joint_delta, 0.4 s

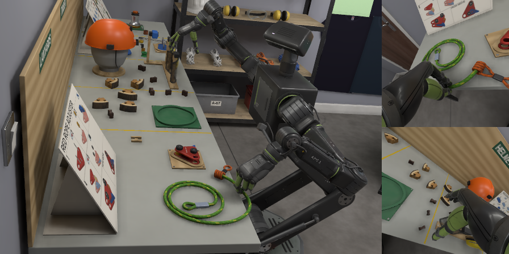R joints 123 67 -74 113 -89 104 -130, 394 -304 1081, 0 1 -100, 100 -9 0, 96, tips 15 -12 123, 21 106 124, 4 106 125, -13 107 122, -28 104 102. L joints 134 119 -106 122 77 -83 29, 316 495 876, 8 -19 -98, -92 -38 0, 3, tips 14 -32 126, 24 -48 125, 6 -51 126, -10 -43 56, -22 -41 51. Torso joints 259. Base. Camera 782 1623 1659, -21 -87 -44, -98 18 12

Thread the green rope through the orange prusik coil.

Rt500500500 L490487493534466495582497t502480494i498507498m500508496r500500500l501501501 B500500500
